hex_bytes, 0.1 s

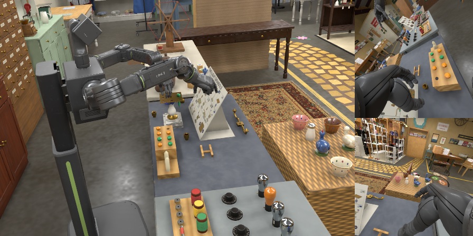R 80 563 1313, 5 87 48, 99 0 -11, 53, tips 12 -5 104, 12 84 105, 5 37 62, -8 34 55, -18 33 50. L -114 722 1667, 0 100 1, -58 -1 81, 33, tips 13 -16 104, 20 -62 105, 5 -62 105, -8 -33 55, -18 -33 50. Base. Camera 961, -3 46 89, 100 7 0

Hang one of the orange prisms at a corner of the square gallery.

80080080080080080058A8008008008008008008008008008008008008008008008E078587A800800800987800800800800800800800800800800800800800800800800800800
